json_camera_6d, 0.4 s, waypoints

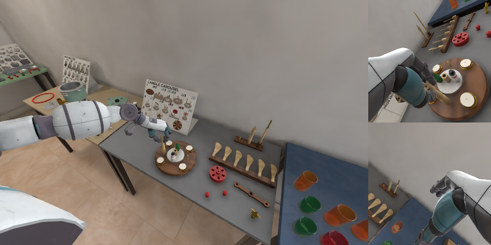R 555 -32 370, 0 74 67, 31 -64 71, 119, tips 21 -14 152, 30 130 154, 6 130 155. L -125 94 838, 9 69 72, -97 22 -9, 11, tips 22 -42 152, 34 -73 154, 8 -75 154. Base. Head 18 42. Camera 1555, 0 -74 -67
{"right": {"position": [0.555, -0.032, 0.370], "rotation": [-0.951, -0.207, 0.229, 0.309, -0.637, 0.707], "gripper": 0.119, "thumb": [0.021, -0.014, 0.152], "index": [0.030, 0.130, 0.154], "middle": [0.006, 0.130, 0.155]}, "left": {"position": [-0.125, 0.094, 0.838], "rotation": [0.221, 0.688, -0.692, -0.971, 0.219, -0.093], "gripper": 0.011, "thumb": [0.022, -0.042, 0.152], "index": [0.034, -0.073, 0.154], "middle": [0.008, -0.075, 0.154]}, "base": [0.000, 0.000, 0.000], "head": [0.315, 0.733]}

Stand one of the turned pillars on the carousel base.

{"right": {"position": [0.554, -0.032, 0.370], "rotation": [-0.951, -0.207, 0.229, 0.309, -0.637, 0.707], "gripper": 0.119, "thumb": [0.021, -0.013, 0.152], "index": [0.030, 0.130, 0.154], "middle": [0.006, 0.130, 0.155]}, "left": {"position": [-0.125, 0.095, 0.838], "rotation": [0.221, 0.687, -0.692, -0.971, 0.218, -0.094], "gripper": 0.015, "thumb": [0.022, -0.040, 0.153], "index": [0.034, -0.074, 0.154], "middle": [0.009, -0.077, 0.154]}, "base": [0.000, 0.000, 0.000], "head": [0.314, 0.733]}
